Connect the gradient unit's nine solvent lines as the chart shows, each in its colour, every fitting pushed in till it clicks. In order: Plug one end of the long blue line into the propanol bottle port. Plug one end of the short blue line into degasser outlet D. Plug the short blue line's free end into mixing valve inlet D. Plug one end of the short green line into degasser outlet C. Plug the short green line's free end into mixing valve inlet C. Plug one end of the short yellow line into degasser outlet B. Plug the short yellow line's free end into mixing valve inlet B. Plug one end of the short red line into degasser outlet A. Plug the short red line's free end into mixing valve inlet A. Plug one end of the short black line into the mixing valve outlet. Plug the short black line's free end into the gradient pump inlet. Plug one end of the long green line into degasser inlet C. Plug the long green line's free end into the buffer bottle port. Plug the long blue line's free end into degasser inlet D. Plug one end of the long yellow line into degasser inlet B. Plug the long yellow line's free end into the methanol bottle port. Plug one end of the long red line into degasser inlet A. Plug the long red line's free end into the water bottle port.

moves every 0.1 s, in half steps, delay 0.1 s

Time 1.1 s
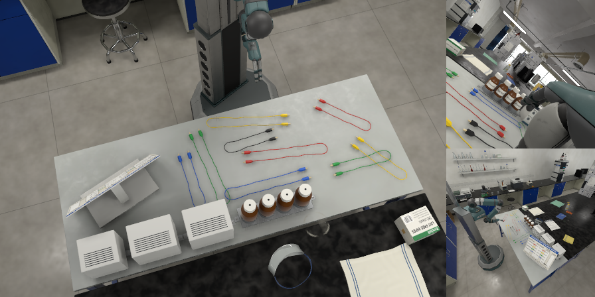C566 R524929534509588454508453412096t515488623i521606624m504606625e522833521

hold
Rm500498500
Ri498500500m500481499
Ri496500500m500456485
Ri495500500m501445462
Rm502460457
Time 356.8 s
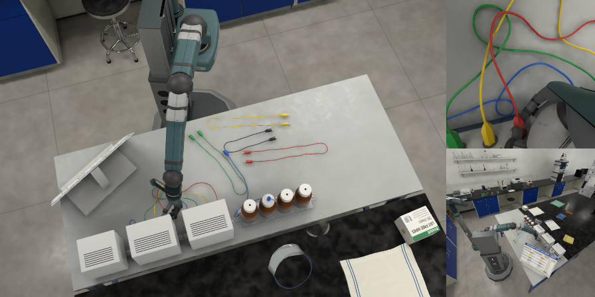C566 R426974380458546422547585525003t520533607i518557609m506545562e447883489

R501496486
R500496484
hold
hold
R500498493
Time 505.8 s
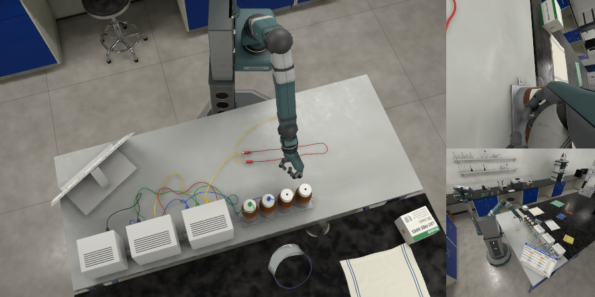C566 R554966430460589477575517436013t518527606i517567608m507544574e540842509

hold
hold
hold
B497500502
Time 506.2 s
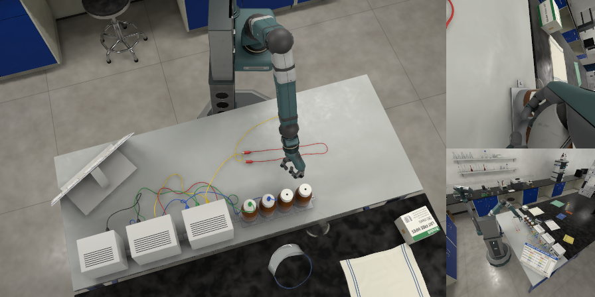C566 R555966430461589477575517436013t518527606i517567608m507544574e540842509

B487500508
R498500501 B473500518
B459499527
R498500501 B448498535
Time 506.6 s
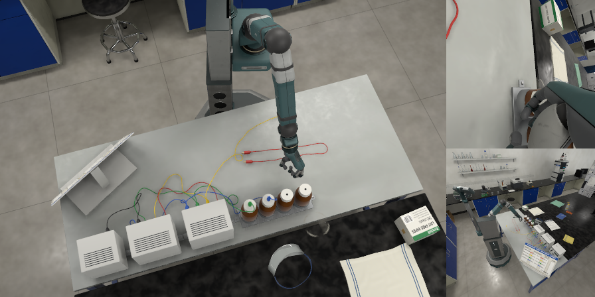C566 R554966431461589477576517438013t518527606i517567608m507544574e536842510

B441498540
B437498542
B436498542
B439498541
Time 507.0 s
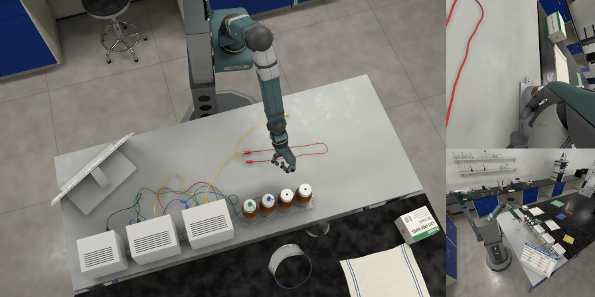C566 R545966436464589472583517446013t518527606i517567608m507544574e519842512

B446498536
B456498530
B469499520
R502500500 B484499509
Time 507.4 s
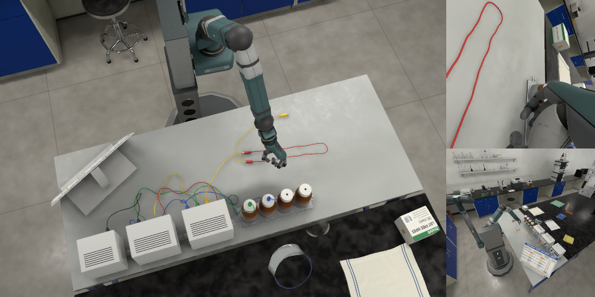C566 R536966441468589468589517457013t518527606i517567608m507544574e501842513

R500500500
hold
hold
hold
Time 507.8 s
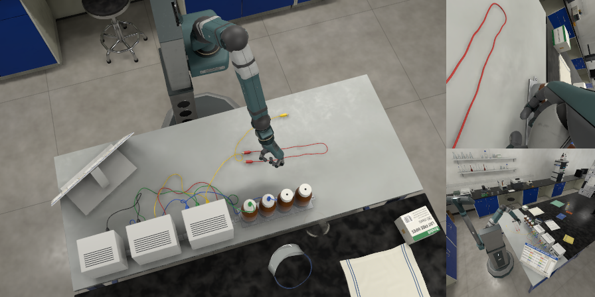C566 R535966441468589468589517457013t518527606i517567608m507544574e500842513

R508496531504514487500 B500500500
R521492565507528474500
R526490589509536465500
R527492594513538463500
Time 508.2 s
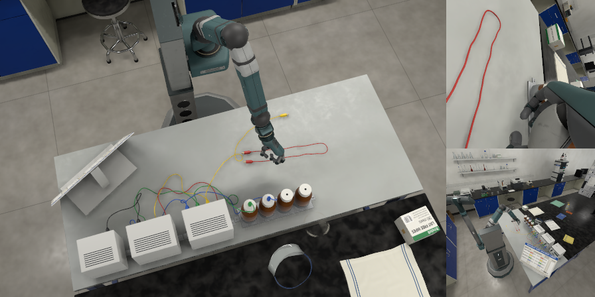C566 R537965447473592473585510449013t518527606i517567608m507544574e500840516

R528496598514538460500
R528498598516538460500
R528498600518536460500
R530502600520534459500
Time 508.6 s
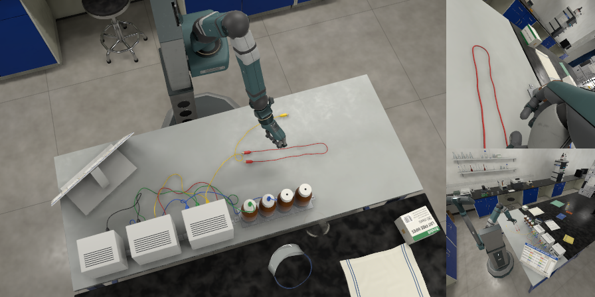C566 R544964470498599489566493425013t518527606i517567608m507544574e502833525

R530506600522532459500
R530510600524530458500
R530516600524528458500
R528524598526526458500
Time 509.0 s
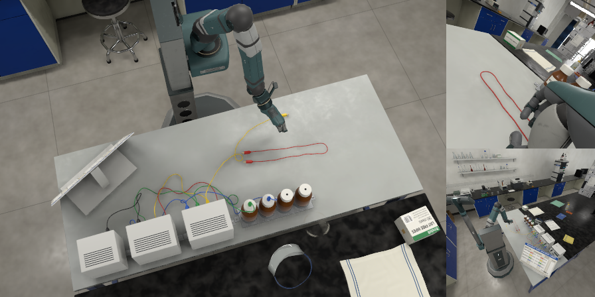C566 R550965488523597500547489413013t518527606i517567608m507544574e505833529

R526536589529524462500
R521546575527522464500
R514556550521518473500
R508556527515512483500
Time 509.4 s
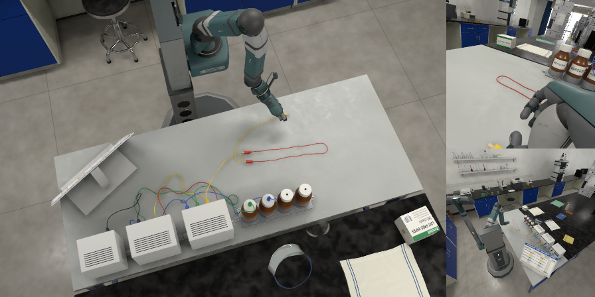C566 R555972506550586511528496404013t518527606i517567608m507544574e517841528

R504536509506506491500
hold
hold
hold
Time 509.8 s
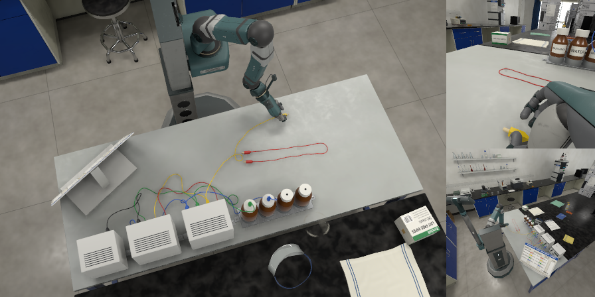C566 R557979510557581513523500403013t518527606i517567608m507544574e524851525

R502510498502500502500
R503520495
R502528498
R500530498
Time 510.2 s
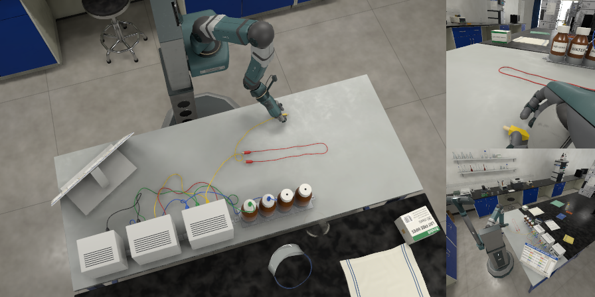C566 R557981510557581514522501403013t518527606i517567608m507544574e525852524

R500528500
R500520500
hold
R498508500t499505500i500496501
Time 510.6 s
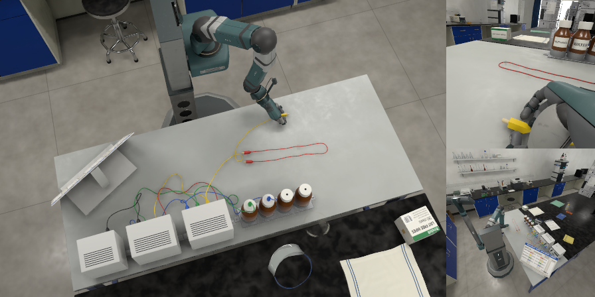C566 R557986509557581513522500403013t518527606i518567607m507544574e528858522

hold
hold
Ri500496500
R498508502502500500500i500496500
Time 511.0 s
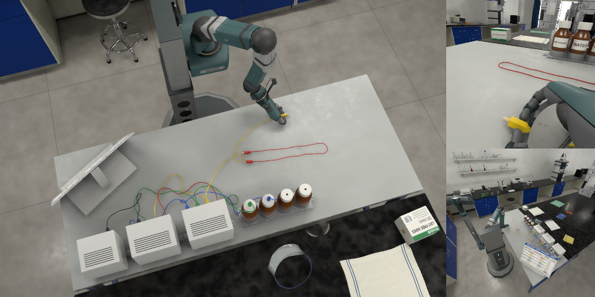C566 R557986509557581513522500403008t519531606i518564607m507544574e528858522

Rt499497500i500496500
Rt499498500i500501501
Rt499501500i500499500
Rt499504499i500497499m500500497
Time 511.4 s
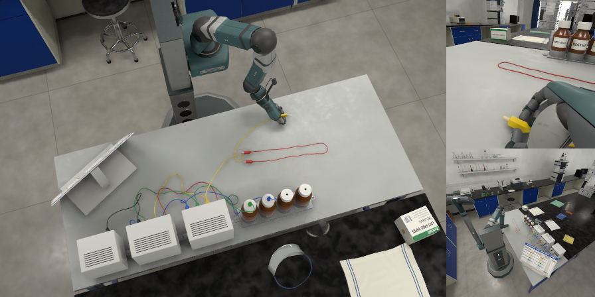C566 R557986509557581513522500402007t519531606i519560607m507544574e528858522

Rt499505499i500496499
Rt499505498i500496499m500500497
R500506502m500500497
Ri500496499m500500497
